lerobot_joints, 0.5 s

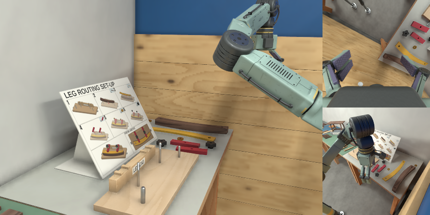R joints 15 117 62 96 -122 -110 134, 358 -406 302, -2 -3 -100, 98 21 -3, 120. Torso joints 618. Base. Camera 655 761 424, 8 -97 -23, -100 -9 2
{"j1.pos": 14.9, "j2.pos": 117.1, "j3.pos": 61.7, "j4.pos": 95.7, "j5.pos": -122.2, "j6.pos": -109.7, "j7.pos": 133.8, "grip.pos": 100, "t1.pos": 618.2, "forward.pos": 0.0, "left.pos": 0.0, "turn_left.pos": 0.0}

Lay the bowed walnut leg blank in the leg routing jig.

{"j1.pos": 13.2, "j2.pos": 115.7, "j3.pos": 62.5, "j4.pos": 97.5, "j5.pos": -118.2, "j6.pos": -106.6, "j7.pos": 132.0, "grip.pos": 63, "t1.pos": 618.1, "forward.pos": 0.0, "left.pos": 0.0, "turn_left.pos": 0.0}
